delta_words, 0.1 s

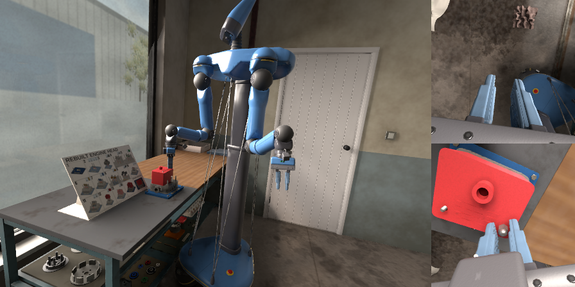R -257 376 1231, 0 100 0, -25 0 97, 19. L 306 301 812, 5 98 -17, -91 11 39, 24. Base. Camera 527, 1 17 99, 100 -8 0

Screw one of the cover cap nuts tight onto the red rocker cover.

R right 1 up 1 ccw 28 L right 0 B500500500
